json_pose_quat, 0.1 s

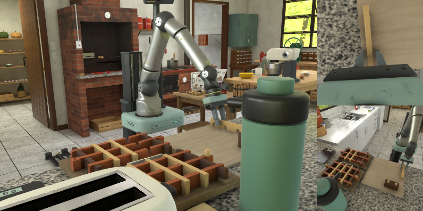R 542 47 35, 35 0 -94, 0 -100 0, 32. Base. Camera 1372 -896 395, -79 57 -22, 59 81 -3
{"arm": {"position": [0.542, 0.047, 0.035], "rotation": [0.000, 0.984, 0.001, 0.176], "gripper": 0.032}, "base": [0.000, 0.000, 0.000]}

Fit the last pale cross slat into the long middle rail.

{"arm": {"gripper": 0.000}}
